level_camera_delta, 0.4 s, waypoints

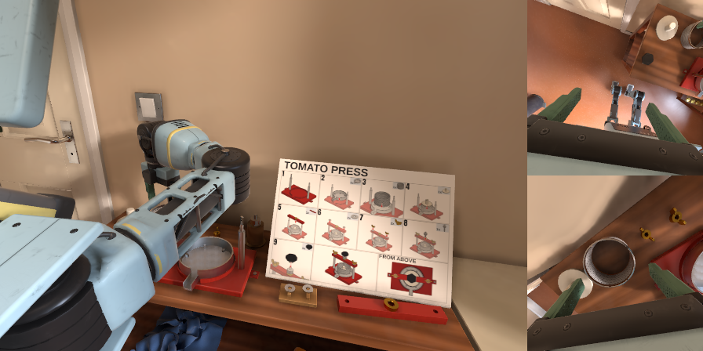R -285 384 736, 2 100 3, 84 0 -55, 110. L -615 134 572, 0 100 0, 99 0 -12, 110. Base. Camera 484, 1 36 93, 100 -4 0

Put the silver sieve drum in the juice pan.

R493508510501497500500 L500500500 B500500500
